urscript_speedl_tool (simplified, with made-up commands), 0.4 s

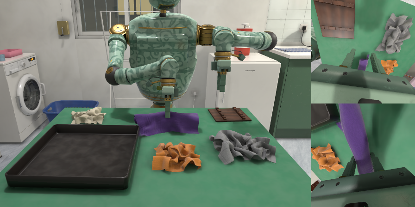R 49 414 954, -2 96 -29, 3 29 96, 42. L 279 307 987, -1 99 -17, -6 -17 -98, 46. Base. Camera 479, 0 36 93, 100 1 0

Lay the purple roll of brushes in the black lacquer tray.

right: speedl(in_tool([0.036, -0.030, -0.069, 0.32, 0.00, 0.00]), a=5)
right: rq_move(161)
left: speedl(in_tool([0.000, 0.000, 0.000, 0.00, 0.00, 0.00]), a=5)
left: rq_move(147)
set_base([0.000, 0.000, 0.000])
